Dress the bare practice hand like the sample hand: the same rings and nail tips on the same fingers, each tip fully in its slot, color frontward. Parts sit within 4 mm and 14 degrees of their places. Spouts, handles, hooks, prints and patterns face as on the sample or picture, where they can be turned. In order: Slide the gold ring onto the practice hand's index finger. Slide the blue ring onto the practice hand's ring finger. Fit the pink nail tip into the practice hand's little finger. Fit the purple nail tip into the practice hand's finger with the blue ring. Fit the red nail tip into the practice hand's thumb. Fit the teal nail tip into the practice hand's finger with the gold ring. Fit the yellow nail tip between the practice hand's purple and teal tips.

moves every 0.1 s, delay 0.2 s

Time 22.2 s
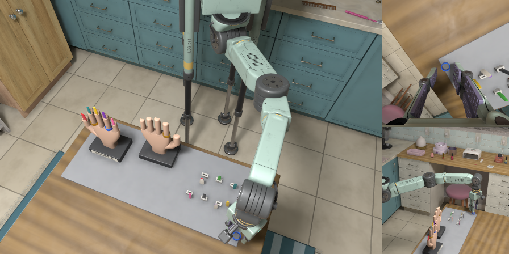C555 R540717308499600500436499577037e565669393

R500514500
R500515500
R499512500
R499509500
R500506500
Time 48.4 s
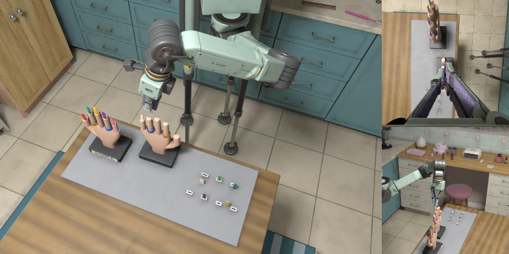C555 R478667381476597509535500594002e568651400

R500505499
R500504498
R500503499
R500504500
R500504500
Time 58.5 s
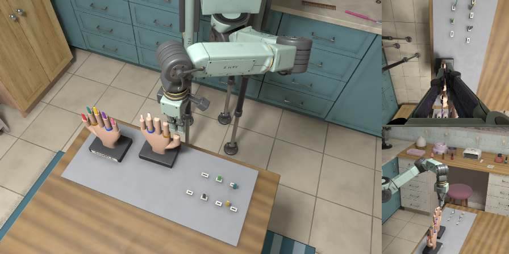C555 R498679373500600500465500406002e576644407

R500508500
R500505499
R500504499
R500504499
R500504500
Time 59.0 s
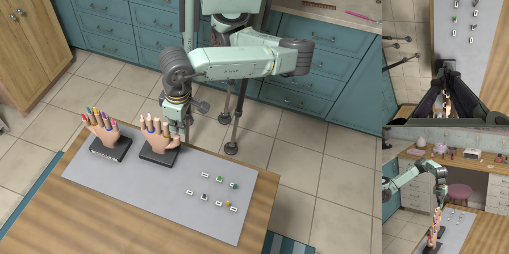C555 R498684373500600500466500406002e579646407

R500504500e501505498
R500504500
hold
hold
R500510500
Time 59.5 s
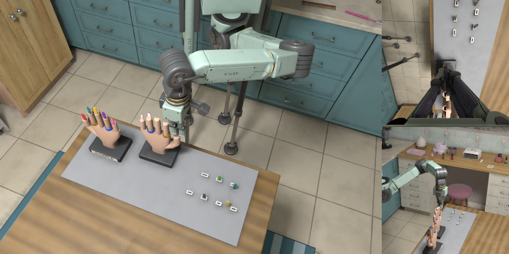C555 R498686373500600500466500406002e579647406

R500516500
R500513499
R500510499
R500505499
R500501499
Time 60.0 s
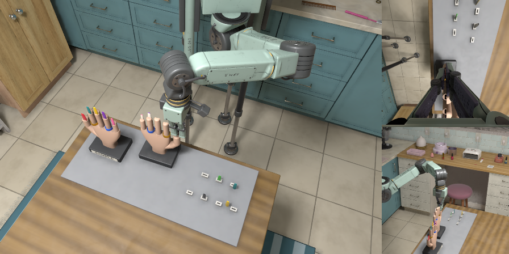C555 R498687374500600500466499406002e579648406

R500500500500500500500
hold
hold
R500500500500500500512
hold
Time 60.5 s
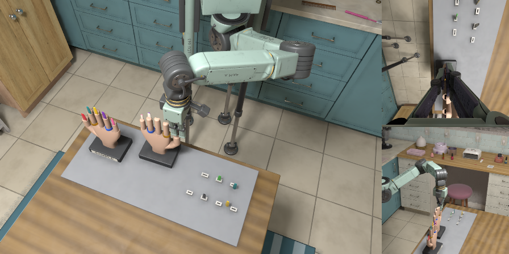C555 R498687374500600500466500406002e579648406

hold
hold
hold
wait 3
R507495495
R515493490498500499500
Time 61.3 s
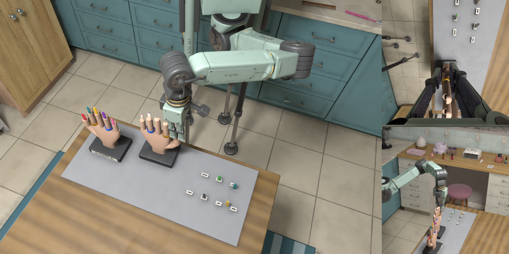C555 R498687374500600500466500406018e580648406

R525503483490500499500
R533516477482500500500
R537523474478500502500e543515522
R536524475479501502500e542520523
R536524476486501499500
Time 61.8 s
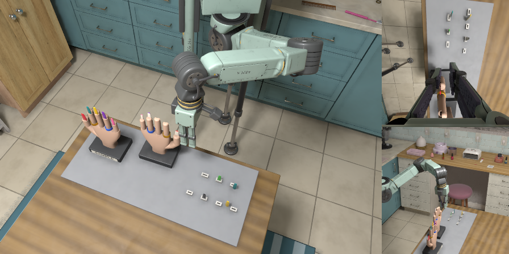C555 R506688368501599490466490407018e588648411

R534523478496500495500
R530520481504498489500
R529519483509497484500
R525516485510497482500
R523514487510497482500
